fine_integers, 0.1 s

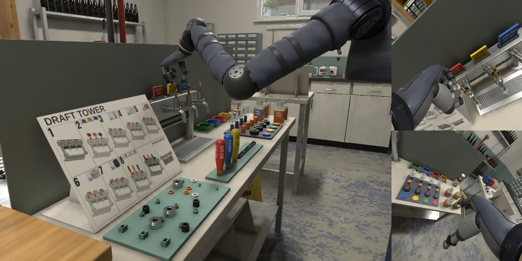R 420 -380 1226, 0 0 -100, 100 0 0, 96, tips 15 -12 123, 21 106 124, 4 106 125, -13 107 122, -28 104 102. L 612 390 1108, 1 -6 -100, -92 -39 1, 5, tips 18 -33 106, 18 -60 108, 7 -45 65, -10 -42 57, -22 -41 52. Base. Camera -282 1059 1233, 73 -63 -26, -65 -76 0
42017,-37975,122576,-22213,-22213,10,9600,1495,-1204,12306,2111,10564,12424,395,10632,12533,-1254,10668,12163,-2815,10436,10223,61232,38982,110775,25863,-17109,679,499,1764,-3255,10619,1804,-6035,10776,652,-4472,6506,-1031,-4175,5740,-2162,-4149,5196,0,0,0

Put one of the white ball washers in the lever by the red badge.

41959,-37936,122606,-22211,-22211,5,9600,1492,-1200,12307,2112,10562,12425,393,10631,12533,-1256,10666,12164,-2816,10434,10224,61521,38860,110751,25887,-17124,767,0,1793,-3565,10492,1905,-5734,10622,653,-4474,6497,-1049,-4194,5724,-2126,-4148,5183,2,11,-2
